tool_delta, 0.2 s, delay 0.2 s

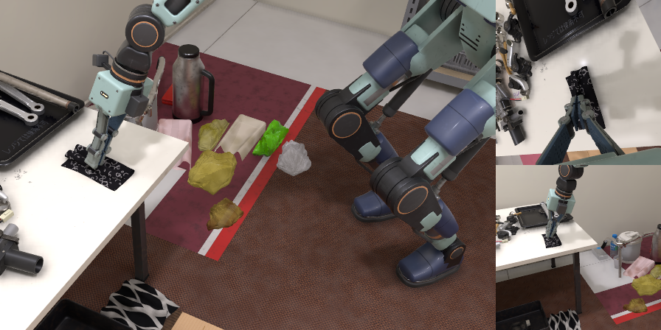R -237 721 844, -36 92 -16, 47 32 82, 2. Camera 1205, 5 65 76, 100 -8 0

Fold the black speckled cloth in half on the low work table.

R504492479500500500547
